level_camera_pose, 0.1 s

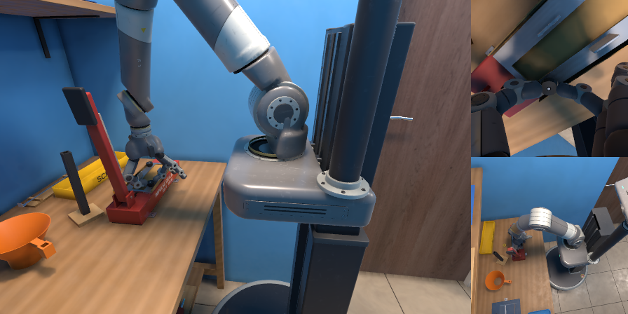R -293 432 714, 0 100 0, 76 0 65, 19, tips 0 -23 157, 30 104 173, 0 20 159, -30 109 169. Base. Camera 511, 0 43 90, 100 1 0
R427608428500600500576500565019t500500500i500500500m500500500r500500500 B500500500

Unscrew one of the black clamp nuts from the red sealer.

R427608429500600500583500556024t500497500i500503498m500503500r500502499
